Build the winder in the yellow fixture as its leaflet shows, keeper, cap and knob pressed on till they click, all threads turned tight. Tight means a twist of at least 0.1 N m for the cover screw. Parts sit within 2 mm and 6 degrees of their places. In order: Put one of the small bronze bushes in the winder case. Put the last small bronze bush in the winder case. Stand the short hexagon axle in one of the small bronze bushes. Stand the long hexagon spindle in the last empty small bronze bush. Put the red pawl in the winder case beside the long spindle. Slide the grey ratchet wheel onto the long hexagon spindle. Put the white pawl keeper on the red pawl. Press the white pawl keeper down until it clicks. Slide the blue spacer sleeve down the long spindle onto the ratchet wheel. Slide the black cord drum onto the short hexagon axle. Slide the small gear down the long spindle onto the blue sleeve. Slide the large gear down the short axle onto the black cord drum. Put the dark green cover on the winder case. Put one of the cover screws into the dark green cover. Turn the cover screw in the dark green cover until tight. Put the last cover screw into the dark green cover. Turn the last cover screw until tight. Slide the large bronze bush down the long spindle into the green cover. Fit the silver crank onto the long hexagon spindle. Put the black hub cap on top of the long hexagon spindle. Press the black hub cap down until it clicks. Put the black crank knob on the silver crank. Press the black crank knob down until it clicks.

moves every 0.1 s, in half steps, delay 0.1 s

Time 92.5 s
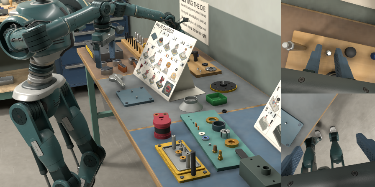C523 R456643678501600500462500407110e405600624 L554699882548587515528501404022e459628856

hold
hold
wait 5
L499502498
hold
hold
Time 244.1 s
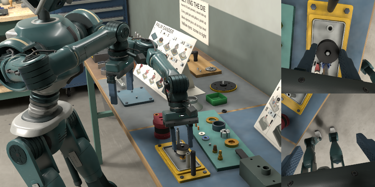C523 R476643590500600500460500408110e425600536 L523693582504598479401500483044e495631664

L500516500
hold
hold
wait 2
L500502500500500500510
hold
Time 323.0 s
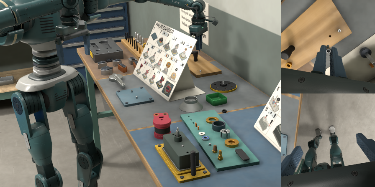C523 R431627648500600499431500427110e364584615 L563674802500600501445501417009e492603822

hold
hold
hold
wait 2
L501502497
hold
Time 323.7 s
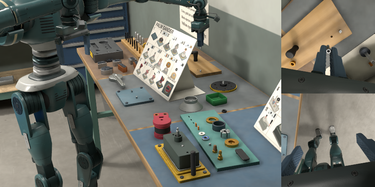C523 R431627648500600499431500427110e364584615 L564672803500600501445501417009e492603822

L500500500
hold
hold
hold
B504497501
B510492503
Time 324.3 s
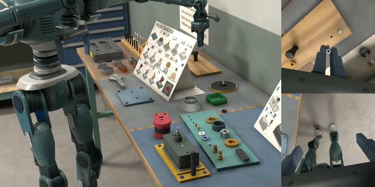C523 R431627648500600499431500427110e364584615 L564672803500600501445501417009e492603822

B516487506
B522482509
B528477511
B534473512
L501500497 B538470513
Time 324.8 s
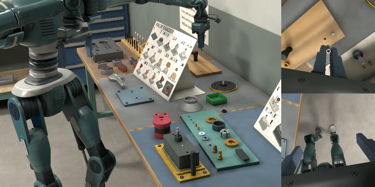C523 R435627637500600499433500426110e369584602 L564672795500600501447501415009e492603812

B541468515
B543467516
B545465517
B545465516
B543465516
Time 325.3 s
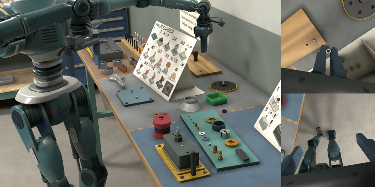C523 R446627612500600499438500422110e382584573 L566672777500600501452501412009e493603790

B542467515
B540469515
B535472513
B531475512
B526479509
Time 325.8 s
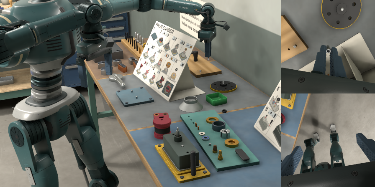C523 R459627585500600500443500418110e399584541 L568672757500600501457501410009e495603764

B520485507
B513490505
B506495503
hold
hold
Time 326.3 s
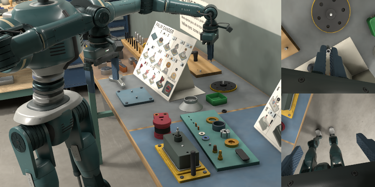C523 R464627577500600500444500417110e403584534 L569672751500600501459501409009e496603758

hold
hold
hold
hold
L500496500
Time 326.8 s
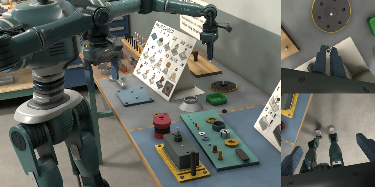C523 R463627577500600500444500417110e403584534 L569672752500600501459501409009e495603759

L500476500
L500452500
L500424500
L499410494500498500500
L495422459500490500500
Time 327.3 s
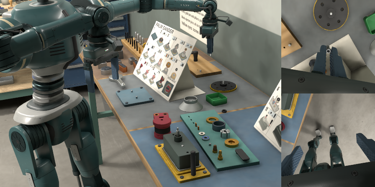C523 R463627577500600500444500417110e403584534 L569659751500600501459501409009e494601760

L491446424501482502500
L487468401501480502500
L482482395500478500500
L475490392498476501500
L472494394498474501500
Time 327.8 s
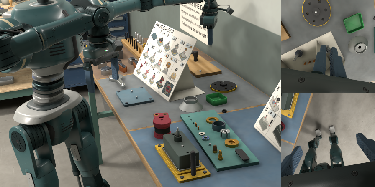C523 R463627577500600500444500417110e403584534 L567648731500600502474502404009e496600758

L468496396498472501500
L466498395498472501500
L463498395500472500500e521492472
L462500397500472500500
L460502398498470501500
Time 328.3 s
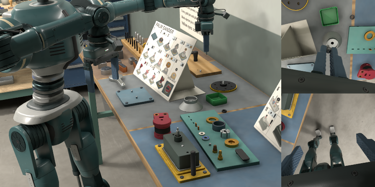C523 R463627577500600499444500417110e403584534 L557647700500600501501501400009e503600750

L458508398498470501500
L459510399500470500500
L459514399500470500500
L461520400498470501500
L461522400498470501500e532504440
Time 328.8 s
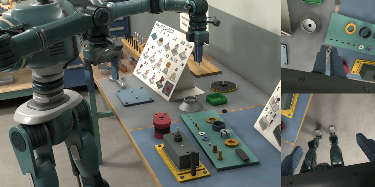C523 R463627577500600500444500417110e403584534 L545650672500600501529501404009e512601737

L464526401500470500500e530502432
L465528403499470498500e527504427
L465530403499470498500
L465532403500472500500
L465536403500472500500
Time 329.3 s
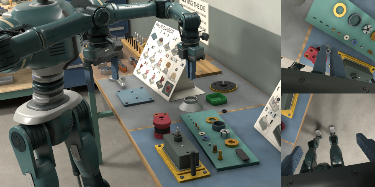C523 R463627577500600499444500417110e403584534 L535658645500600500554500416009e519603716

L463538404498472501500
L460538405497474499500
L459542408499474498500
L458544411500474500500
L459548415500476500500
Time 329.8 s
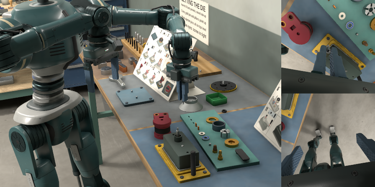C523 R463627577500600499444500417110e403584534 L525667621500600500572500431009e520608696

L461554428497480499500
L467558445499484498500
L479550468500490500500
L493540488498494501500
L499522498
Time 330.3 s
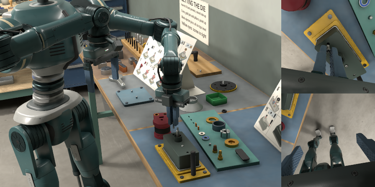C523 R463627577500600499444500417110e403584534 L516681604500600501583500444009e516615678

L501506502
hold
hold
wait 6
L499502498502500499500
L499508498
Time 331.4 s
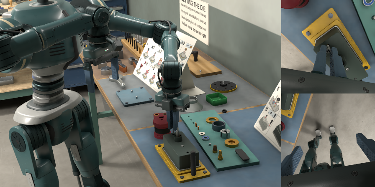C523 R463627577500600500444500417110e403584534 L516684604499600500583500445009e515617679

L500512500
L500514500
L500512500
L500508500
hold
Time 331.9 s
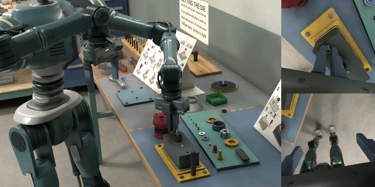C523 R463627577500600500444500417110e403584534 L516687603500600500583500445009e515618678

hold
hold
L501506502
L501510502
L501510502
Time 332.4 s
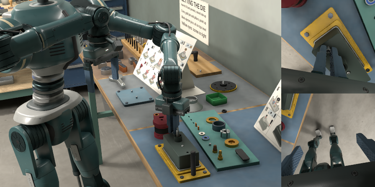C523 R463627577500600500444500417110e403584534 L516688603500600500583500445009e515619678

L500508500500508500500
L498506501500546500500
L501502502500586500500
L500500500500606500500
L500500500500608500500
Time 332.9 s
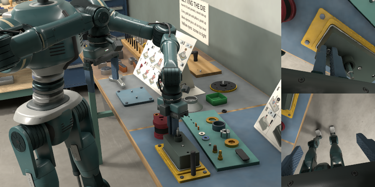C523 R463627577500600500444500417110e403584534 L516690604499600500552500415009e515619678

L502500499500610500500e501484495
L502500499500610500500
L502500499499610498500
L502500499499608498500
L501498497500610500500
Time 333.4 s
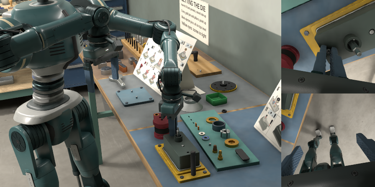C523 R463627577500600500444500417110e403584534 L516690604500600500454500411009e515616677

L501498497500610500500
L499498498500610500500
L499498498500608500500
L499498498500610500500
L499498498500610500500
